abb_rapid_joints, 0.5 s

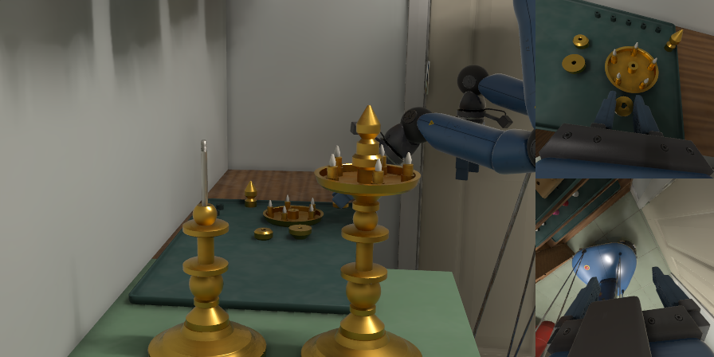R joints 0 -26 132 0 -106 0, 272 -215 843, 0 0 -100, 0 -100 0, 94. L joints -25 -19 115 -35 -67 -126, 439 181 841, 64 29 -71, 41 -91 0, 32. Torso joints 693. Base. Camera -180 1589 1230, 48 -85 -22, -87 -49 0
T_ROB_R: MoveAbsJ [-0.1,-25.7,131.7,0.0,-106.1,0.1], vmax, fine, tool0;
T_ROB_R: g_MoveTo 94.0;
T_ROB_L: MoveAbsJ [-24.7,-19.0,115.3,-34.9,-67.4,-125.8], vmax, fine, tool0;
T_ROB_L: g_MoveTo 31.7;
Set_torso [692.9];
Set_base [0.0,0.0,0.0];

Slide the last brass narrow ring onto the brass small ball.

T_ROB_R: MoveAbsJ [0.0,-25.6,131.7,0.0,-106.1,0.0], vmax, fine, tool0;
T_ROB_L: MoveAbsJ [-4.7,-21.2,129.4,-29.1,-73.0,-139.5], vmax, fine, tool0;
T_ROB_L: g_MoveTo 21.6;
Set_base [0.0,-0.1,0.0];
